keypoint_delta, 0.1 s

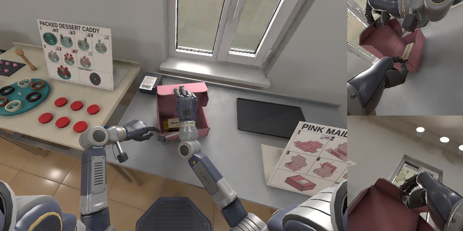R 23 430 437, -10 15 98, -1 -99 15, 0, tips 17 40 123, 28 52 124, 7 52 124, -10 43 56, -22 42 51. L -127 597 308, 16 98 15, -73 22 -65, 0, tips 33 -78 95, 29 -110 121, 6 -40 64, -10 -37 58, -22 -37 54. Base. Head 0 54. Camera 1431, 0 81 59, 100 0 0

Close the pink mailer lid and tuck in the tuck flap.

R500536508497470504497470499t503525488i494489495m498488493r500500500l500500500 L503508502492501494492502494t500500500i498511504m500500500r500500500l500500500 B500500500
